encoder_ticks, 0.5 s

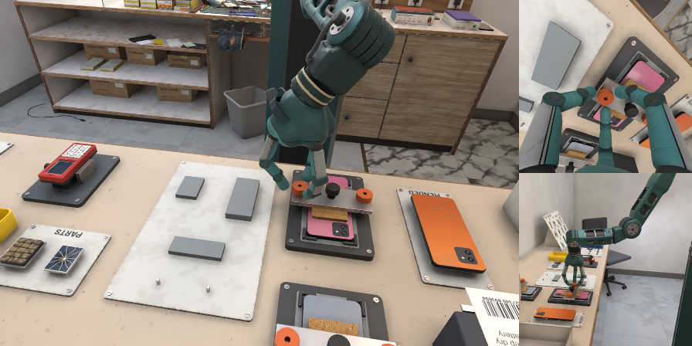R joints -31 21 64 -34 -92 -79, 453 166 858, -3 8 -100, -34 94 9, 34, tips 0 -26 152, 22 13 152, -22 13 152. Torso joints 820. Base. Camera 891 276 1208, -74 -31 -60, -41 91 3
1697,2290,2779,1657,996,1154,34,0,-26,152,22,13,152,-22,13,152,820,0,0,2048

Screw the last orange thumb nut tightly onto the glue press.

1700,2314,2725,1677,958,1267,20,0,-18,152,18,10,152,-15,8,153,820,0,0,2048
